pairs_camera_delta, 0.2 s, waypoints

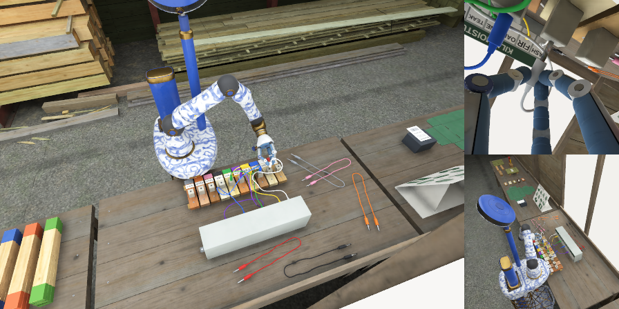R 205 38 1220, 29 92 -28, 95 -25 17, 6, tips 0 -22 146, 6 1 147, -4 2 145. Base. Camera 1092, -3 -64 -77

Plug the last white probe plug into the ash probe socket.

position x=+0 y=+7 z=+8 grip=+14 thumb thumb_x=+0 thumb_y=+22 thumb_z=-11 index index_x=-31 index_y=-15 index_z=-27 middle middle_x=+27 middle_y=-15 middle_z=-23 | base forward=+0 left=+0 turn_left=+0.0
